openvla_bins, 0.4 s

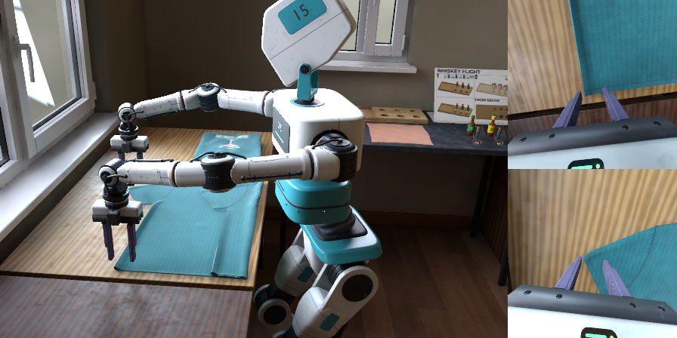R -456 38 1985, -1 92 39, 100 4 -7, 52. L -376 247 1500, -1 92 39, 100 4 -7, 51. Base. Camera 1651, 2 -92 -39

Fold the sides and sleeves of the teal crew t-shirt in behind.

126 146 137 128 128 128 103 126 145 136 128 128 128 102 128 128 128
